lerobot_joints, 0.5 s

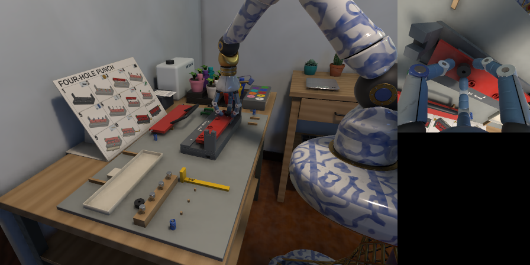R joints 15 37 -20 99 16 47 -132, 473 -237 84, -1 0 -100, -1 100 0, 36, tips 0 -26 147, 23 13 147, -22 13 146. Torso joints 521. Base. Camera 262 648 453, 32 -83 -45, -94 -34 -3
{"j1.pos": 14.8, "j2.pos": 36.6, "j3.pos": -19.9, "j4.pos": 99.4, "j5.pos": 15.6, "j6.pos": 47.4, "j7.pos": -132.4, "grip.pos": 25, "thumb_x.pos": 0.0, "thumb_y.pos": -26.2, "thumb_z.pos": 146.5, "index_x.pos": 22.9, "index_y.pos": 13.1, "index_z.pos": 146.5, "middle_x.pos": -22.3, "middle_y.pos": 12.8, "middle_z.pos": 146.4, "t1.pos": 520.9, "forward.pos": 0.0, "left.pos": 0.0, "turn_left.pos": 0.0}

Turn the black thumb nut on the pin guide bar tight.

{"j1.pos": 24.3, "j2.pos": 35.3, "j3.pos": -7.1, "j4.pos": 99.5, "j5.pos": 5.5, "j6.pos": 46.0, "j7.pos": -165.1, "grip.pos": 26, "thumb_x.pos": 0.0, "thumb_y.pos": -25.9, "thumb_z.pos": 146.4, "index_x.pos": 23.0, "index_y.pos": 13.2, "index_z.pos": 146.6, "middle_x.pos": -22.4, "middle_y.pos": 12.5, "middle_z.pos": 145.8, "t1.pos": 521.4, "forward.pos": 0.0, "left.pos": 0.0, "turn_left.pos": 0.0}
